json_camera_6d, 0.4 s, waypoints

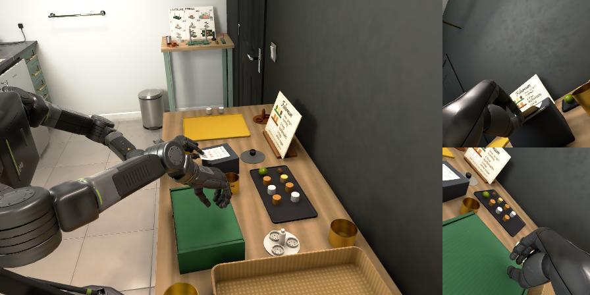R -25 143 887, 8 83 56, 87 -33 36, 10, tips 15 35 124, 21 59 125, 4 59 125, -13 60 122, -27 62 110. L -78 22 1214, 80 27 54, -47 84 28, 0, tips 15 -41 124, 17 -52 125, 6 -44 65, -9 -41 58, -21 -40 53. Base. Camera 731, -3 -86 -51
{"right": {"position": [-0.025, 0.143, 0.887], "rotation": [-0.481, -0.456, 0.749, 0.872, -0.332, 0.359], "gripper": 0.010, "thumb": [0.015, 0.035, 0.124], "index": [0.021, 0.059, 0.125], "middle": [0.004, 0.059, 0.125], "ring": [-0.013, 0.060, 0.122], "little": [-0.027, 0.062, 0.110]}, "left": {"position": [-0.078, 0.022, 1.214], "rotation": [0.376, 0.474, -0.796, -0.466, 0.839, 0.280], "gripper": 0.000, "thumb": [0.015, -0.041, 0.124], "index": [0.017, -0.052, 0.125], "middle": [0.006, -0.044, 0.065], "ring": [-0.009, -0.041, 0.058], "little": [-0.021, -0.040, 0.053]}, "base": [0.000, 0.000, 0.000]}

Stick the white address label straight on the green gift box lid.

{"right": {"position": [-0.026, 0.142, 0.886], "rotation": [-0.481, -0.456, 0.749, 0.872, -0.332, 0.358], "gripper": 0.010, "thumb": [0.015, 0.034, 0.124], "index": [0.021, 0.059, 0.125], "middle": [0.004, 0.060, 0.125], "ring": [-0.013, 0.060, 0.122], "little": [-0.027, 0.062, 0.110]}, "left": {"position": [-0.082, -0.006, 1.193], "rotation": [0.368, 0.477, -0.798, -0.468, 0.837, 0.284], "gripper": 0.000, "thumb": [0.016, -0.049, 0.121], "index": [0.019, -0.040, 0.121], "middle": [0.006, -0.045, 0.063], "ring": [-0.010, -0.042, 0.056], "little": [-0.021, -0.041, 0.052]}, "base": [0.000, 0.000, 0.000]}
